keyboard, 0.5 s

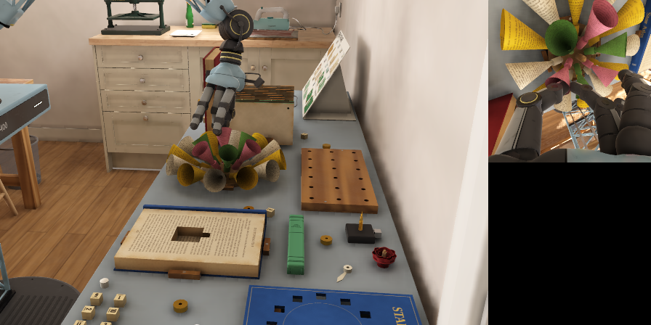R -68 441 1313, -16 94 -31, -32 -35 -88, 0, tips 0 -12 176, 30 95 176, 0 8 178, -30 104 173. Base. Camera 1379, 0 38 92, 100 0 0

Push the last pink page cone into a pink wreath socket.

> f5 s4
